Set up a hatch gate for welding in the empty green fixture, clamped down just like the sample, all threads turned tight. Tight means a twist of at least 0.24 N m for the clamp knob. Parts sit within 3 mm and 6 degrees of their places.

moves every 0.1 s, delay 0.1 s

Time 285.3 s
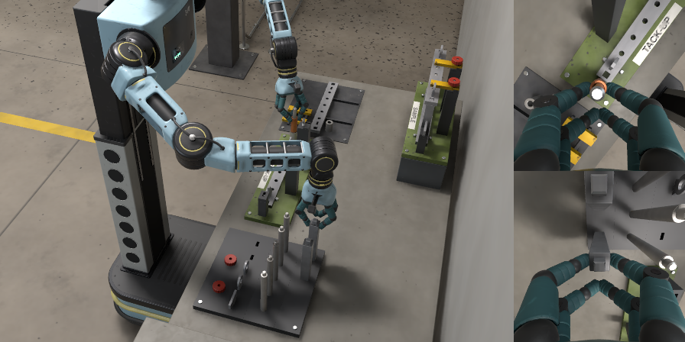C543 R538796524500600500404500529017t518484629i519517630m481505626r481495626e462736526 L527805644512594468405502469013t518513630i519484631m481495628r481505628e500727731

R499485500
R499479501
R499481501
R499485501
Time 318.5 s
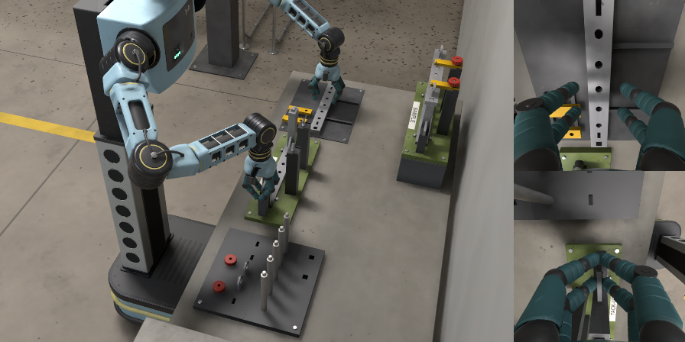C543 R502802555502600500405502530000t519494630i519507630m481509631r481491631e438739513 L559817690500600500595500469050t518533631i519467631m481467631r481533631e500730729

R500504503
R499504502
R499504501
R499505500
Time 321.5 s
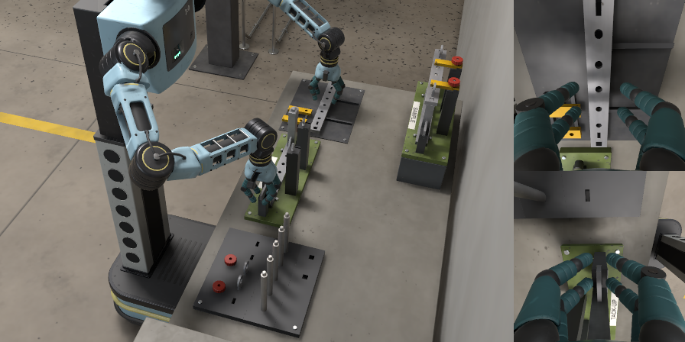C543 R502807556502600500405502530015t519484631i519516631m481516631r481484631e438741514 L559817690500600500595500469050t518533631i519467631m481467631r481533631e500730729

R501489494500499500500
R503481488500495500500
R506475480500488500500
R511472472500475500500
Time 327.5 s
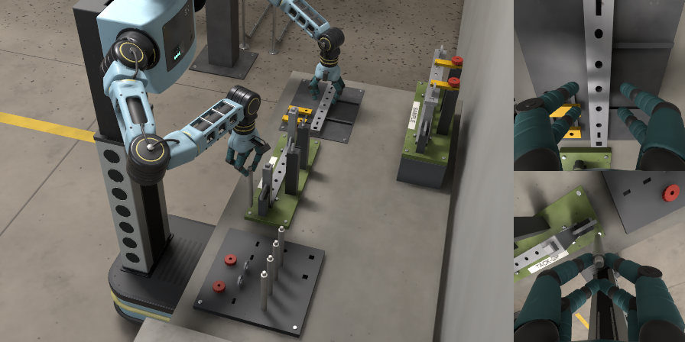C543 R491787570500600499430499428009t519487630i519512631m481505628r481495628e442734512 L559817690500600500595500469050t518533631i519467631m481467631r481533631e500730729

R526495577
R530495578500500500500
R532495578
R532496575499500499500 L498499500
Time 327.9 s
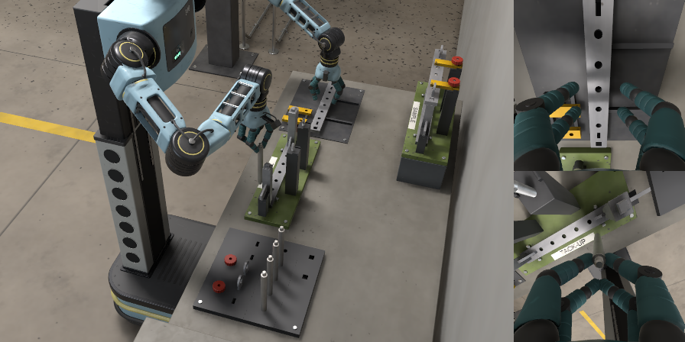C543 R500786594499600498430498428009t519487630i519512631m481505628r481495628e462740530 L559817690500600500595500469050t518533631i519467631m481467631r481533631e500730729

R531497571
R529499563
R525500554
R521502543
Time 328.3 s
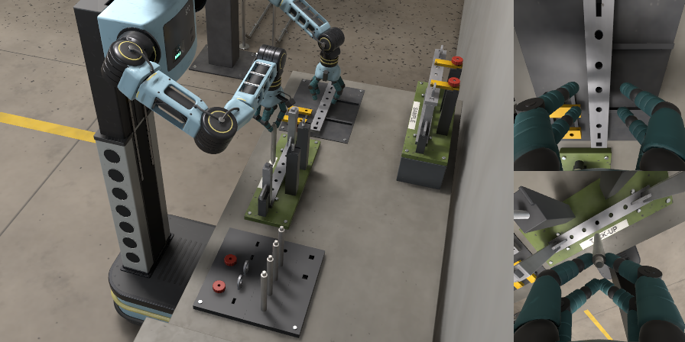C543 R510786615498600497430496428009t519487630i519512631m481505628r481495628e475739550 L559817690500600500595500469050t518533631i519467631m481467631r481533631e500730729

R517503534t500517492i500471483
R513504524
R509503516
hold
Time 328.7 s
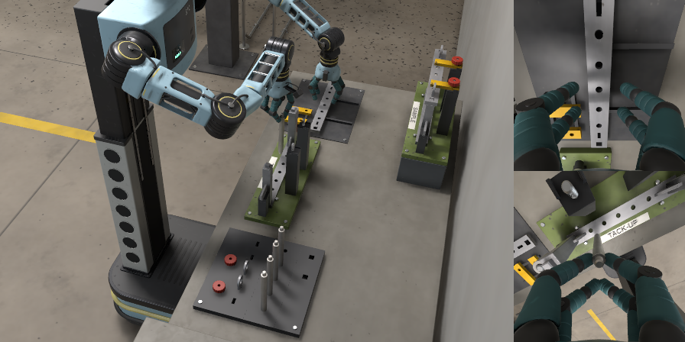C543 R515787625499600497430497428009t519487630i519512631m481505628r481495628e478738559 L558817690500600500595500469050t518533631i519467631m481467631r481533631e500730729

hold
hold
hold
hold
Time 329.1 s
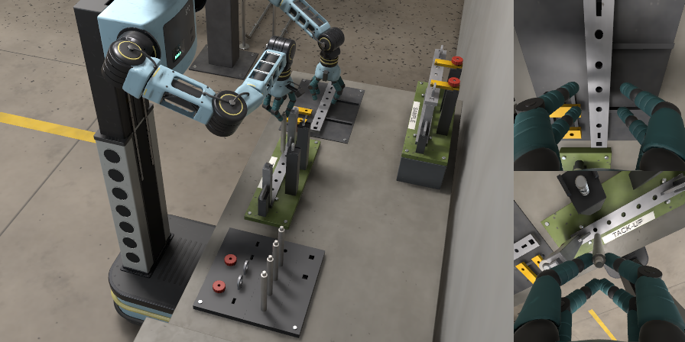C543 R516787626499600497430498428009t519487630i519512631m481505628r481495628e478738560 L558817690500600500595500469050t518533631i519467631m481467631r481533631e500730729

R499499500
R501499499
R505499498
R508499496
R509500496500501500500
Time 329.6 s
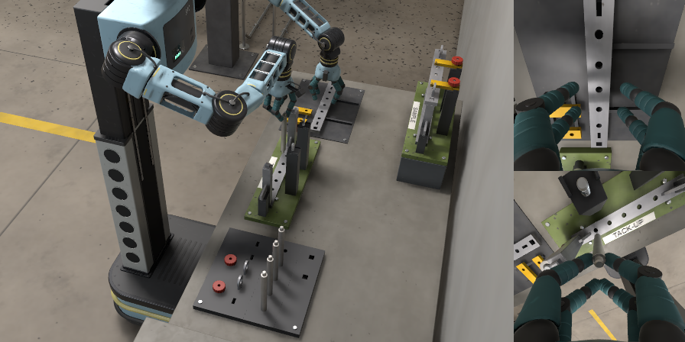C543 R517787626499600497430498428009t519487630i519512631m481505628r481495628e479738561 L558817690500600500595500469050t518533631i519467631m481467631r481533631e500730729

R507501496
R503502498
R501504499
R499506499
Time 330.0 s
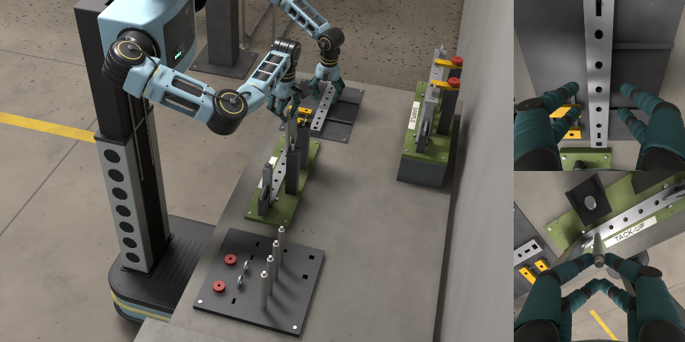C543 R519788625499600497430498429009t519487630i519512631m481505628r481495628e479738561 L559817690500600500595500469050t518533631i519467631m481467631r481533631e500730729

R499508499
R498509499
R499508499
R499506499
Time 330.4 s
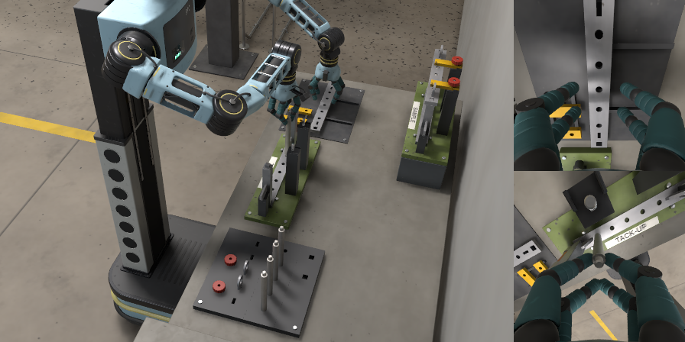C543 R519791625499600497430498429009t519487630i519512631m481505628r481495628e478739561 L558817690500600500595500469050t518533631i519467631m481467631r481533631e500730729

R499504500
hold
R498500500
hold
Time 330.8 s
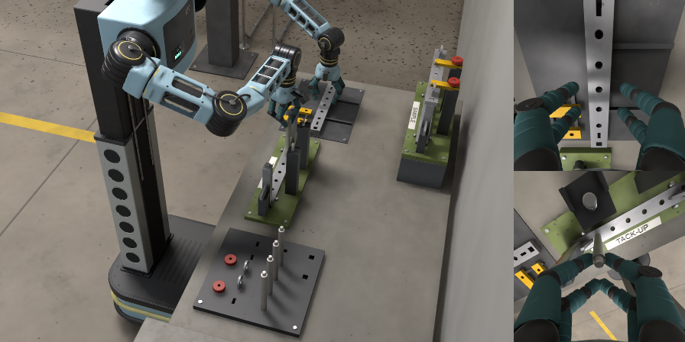C543 R519793625499600497430498429009t519487630i519512631m481505628r481495628e478739561 L558817690500600500595500469050t518533631i519467631m481467631r481533631e500730729

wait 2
Rt500509497i500484493m500489495r500511495
Rt500500501i500501500m500501500r500501500
Rt500498500i500502500m500502500r500498500
Rt500496500i500504500m500504500r500496500
Rt500494499i500506499m500508500r500491500
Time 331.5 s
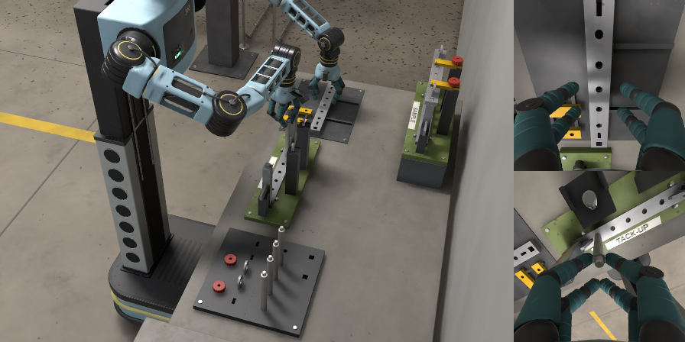C543 R519792625499600497430498429014t519484631i519515631m481508629r481493629e478739561 L558817690500600500595500469050t518533631i519467631m481467631r481533631e500730729

R499498498t500493500i500506500m500510502r500490502
R499488496t500497500i500504500m500509502r500491502
R498476492r500493501
R498461484m500504501r500496501
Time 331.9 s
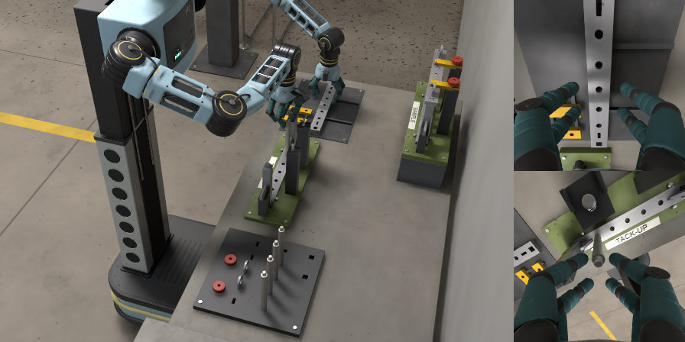C543 R519790624499600497430498429024t519479631i519520631m481518631r481483630e478738560 L558817690500600500595500469050t518533631i519467631m481467631r481533631e500730729

R498452475
R498455464e502474469
R497465454r500499500e497472459
R496480442e490475451
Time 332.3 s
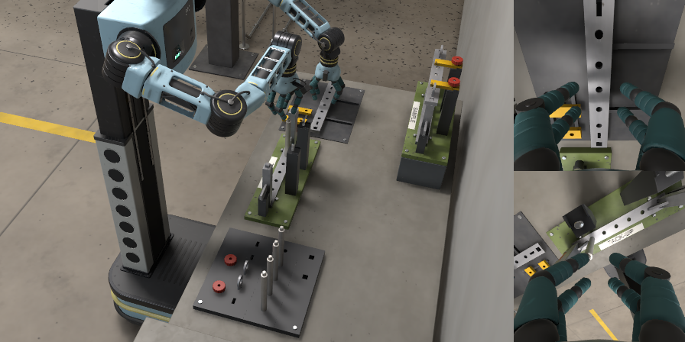C543 R519777615500600498430498429024t519480631i519520631m481520631r481481631e479731551 L558817690500600500595500469050t518533631i519467631m481467631r481533631e500730729

R495491433e481483447
R494499424
R492503418
R491506415
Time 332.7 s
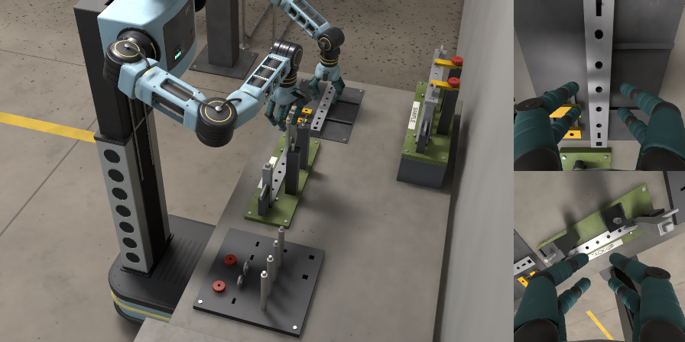C543 R518775593500600498430498429024t519480631i519520631m481520631r481480631e471727533 L559817690500600500595500469050t518533631i519467631m481467631r481533631e500730729

R491506413t500499500i500501500m500501500r500499500
R491507413
R490507413
R490506413500500500500m500501500
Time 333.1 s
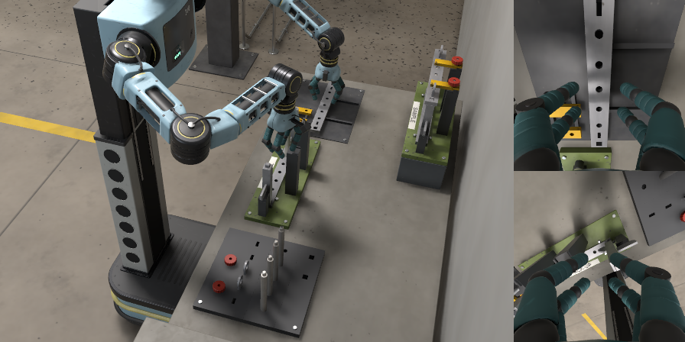C543 R516777566500600498430498429026t519479631i519521631m481520631r481479631e457726518 L558817690500600500595500469050t518533631i519467631m481467631r481533631e500730729

R490506414
R491506417500500500500
R491507421500500500500
R492507429501500500500
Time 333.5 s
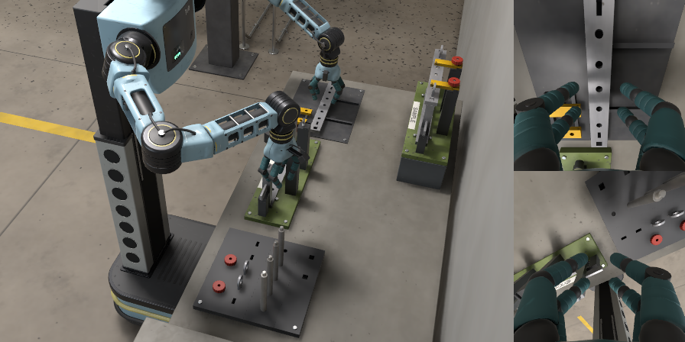C543 R514779540500600499430499429026t519479631i519521631m481521631r481479631e444724510 L558817690500600500595500469050t518533631i519467631m481467631r481533631e500730729

R493508437
R494511449
R495514459500500499500
R496514471
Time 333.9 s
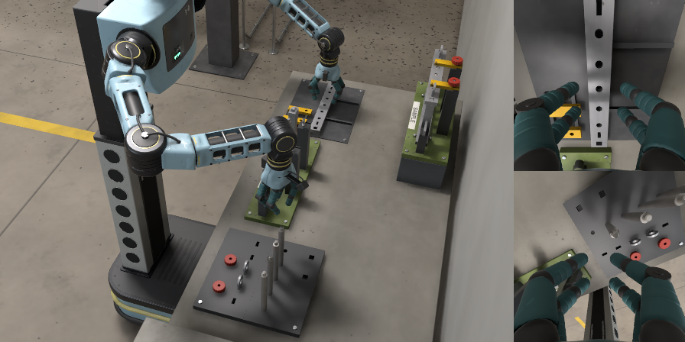C543 R512783522500600500430500429026t519479631i519521631m481521631r481479631e437723507 L558817690500600500595500469050t518533631i519467631m481467631r481533631e500730729

R497512480
R498507489
hold
hold
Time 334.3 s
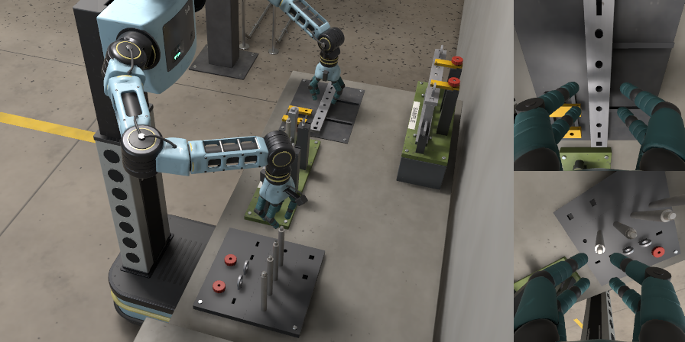C543 R512786517500600500430500429026t519479631i519521631m481521631r481479631e436723507 L558817690500600500595500469050t518533631i519467631m481467631r481533631e500730729

hold
hold
R498506501
R498512501
R499518501500499500500
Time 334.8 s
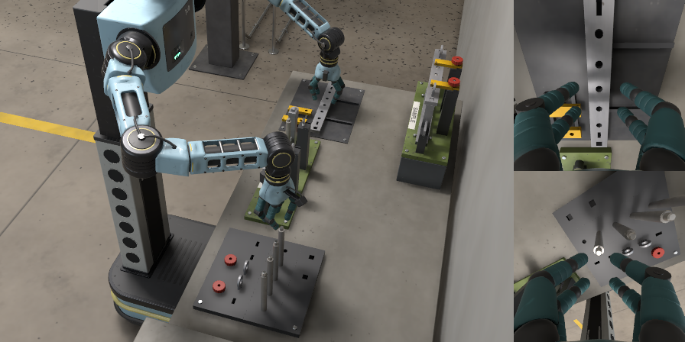C543 R512787517500600500430500429026t519479631i519521631m481521631r481479631e436724507 L558817690500600500595500469050t518533631i519467631m481467631r481533631e500730729

R499520501
R499519500
R499516501500500500500t500505500i500494500m500494500r500506500
R499511501t500504500i500496499m500495499r500504499
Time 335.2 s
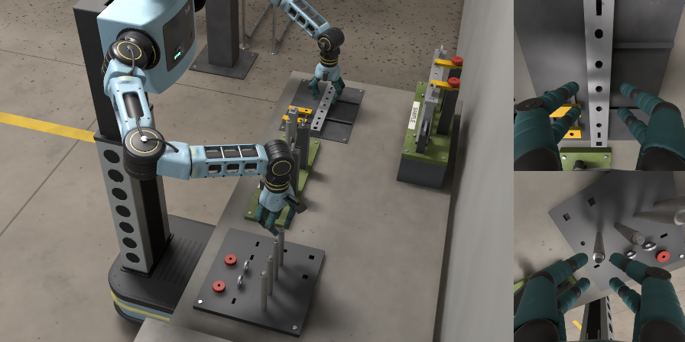C543 R512793517500600500430500428024t519479631i519520631m481520631r481480631e436726508 L558817690500600500595500469050t518533631i519467631m481467631r481533631e500730729

R499507500t500512496i500481493m500480493r500519493
R499504500t500504500i500495500m500495500r500504500
Rt500500501m500498501r500502501
Rt500497502i500504502m500502503r500498503
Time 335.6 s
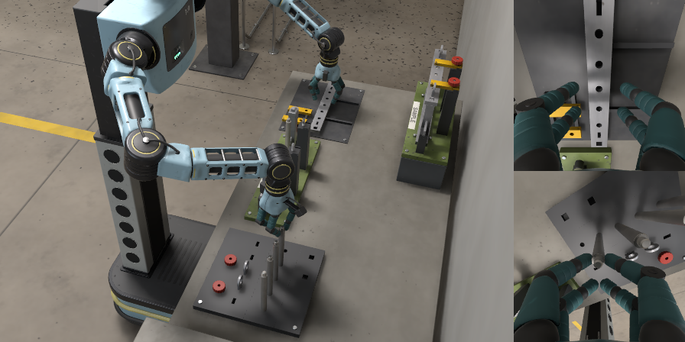C543 R512795517500600500430500428013t519485631i519514630m481510630r481489629e437726508 L558817690500600500595500469050t518533631i519467631m481467631r481533631e500730729

Rt500505498i500491496m500493497r500507498
Rt500519491i500472485m500474485r500526486
Rt500522489i500468481m500470481r500529482
Ri500471483m500476484r500524484
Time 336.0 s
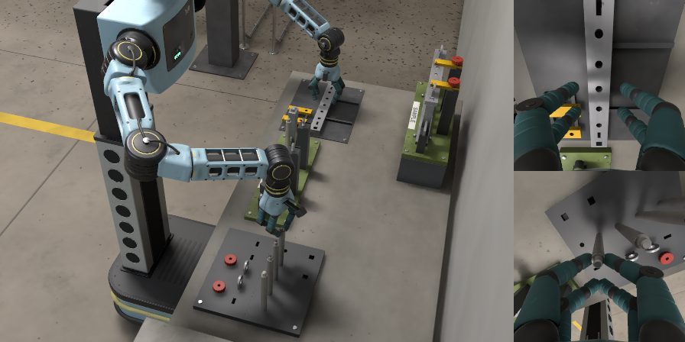C543 R512796517500600500430500428008t519486630i519511630m481505628r481494628e437726508 L558817690500600500595500469050t518533631i519467631m481467631r481533631e500730729

Ri500471483
R499495500m500476484
R499491500t500520490i500470482r500524484
R499484500
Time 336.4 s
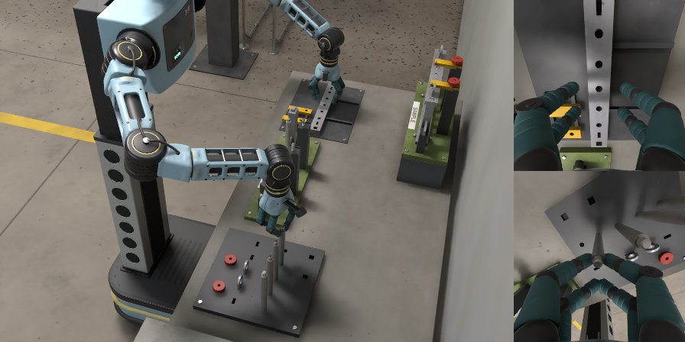C543 R512795517500600500430500428008t519486630i519511630m481504628r481494628e437726508 L558817690500600500595500469050t518533631i519467631m481467631r481533631e500730729

R499481501t500521490i500469481m500475483r500525483
R499482501
Rt500524487i500466477m500471479r500529479
Rt500525486i500464474m500470477r500530477
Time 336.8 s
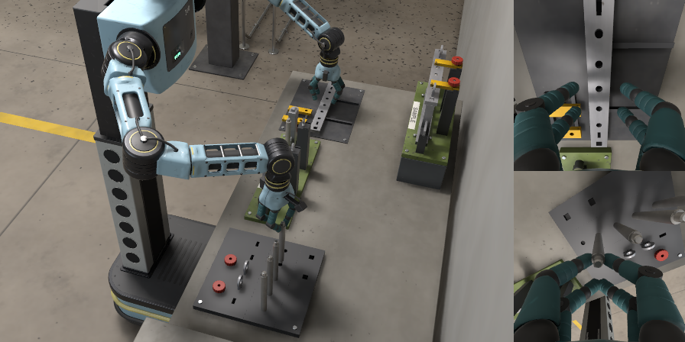C543 R512790517500600500430500428008t519487630i519511630m481504628r481495628e436725507 L558817690500600500595500469050t518533631i519467631m481467631r481533631e500730729

hold
Rt500524487i500465475
Rm500471478
hold
R497496503
R495493506
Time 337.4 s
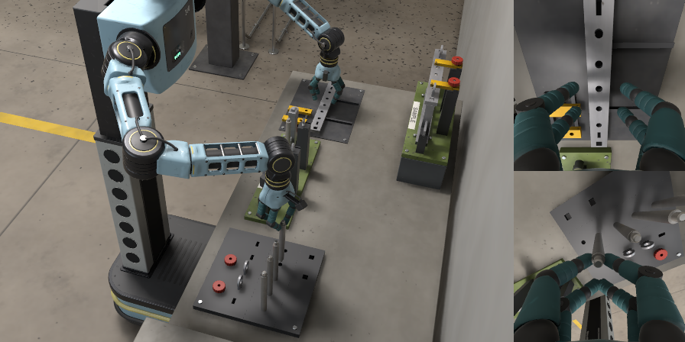C543 R512790517500600500430500428008t519487629i519511630m481504628r481495628e436725507 L558817690500600500595500469050t518533631i519467631m481467631r481533631e500730729

R491488512
R487485518
R482486527
R477490535
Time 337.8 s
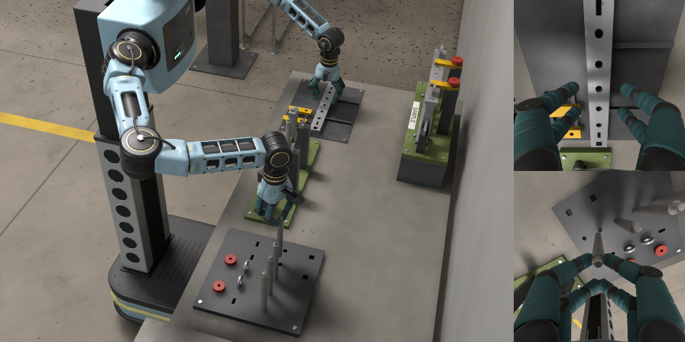C543 R509786521500600500430500428008t519487629i519511630m481504628r481495628e433723506 L558817690500600500595500469050t518533631i519467631m481467631r481533631e500730729

R471495545
R466498553
R463499560
R464500566
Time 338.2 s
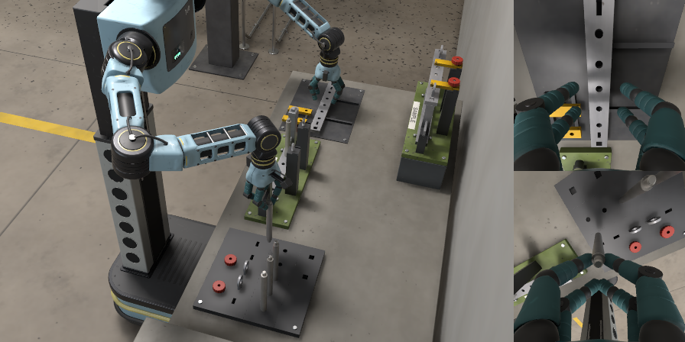C543 R501785534500600500430500428008t519487629i519511630m481504628r481495628e429723505 L558817690500600500595500469050t518533631i519467631m481467631r481533631e500730729

R469500569
R476500572e524511508
R486500573e537516514
R494500574500500500500e548519521
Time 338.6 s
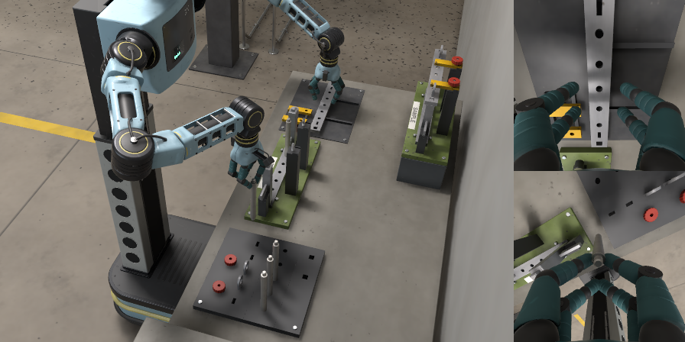C543 R492785556500600500430500428008t519487629i519511630m481504628r481495628e435726507 L558817690500600500595500469050t518533631i519467631m481467631r481533631e500730729

R505500574e557520529
R514500575
R522500575500500500500
R528499574
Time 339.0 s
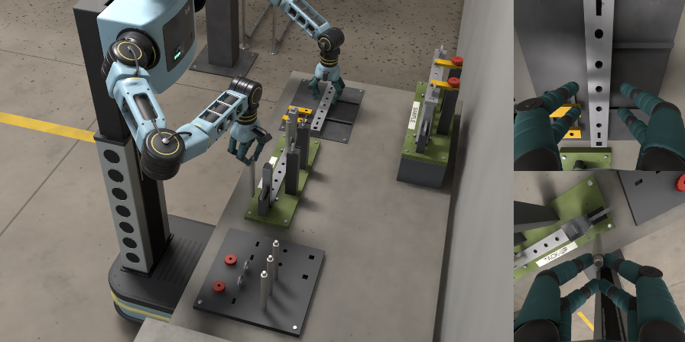C543 R493786579500600499430499428008t519487629i519511630m481504628r481495628e453733518 L558817690500600500595500469050t518533631i519467631m481467631r481533631e500730729

R531499571499500499500
R532499566
R529500558
R526500549
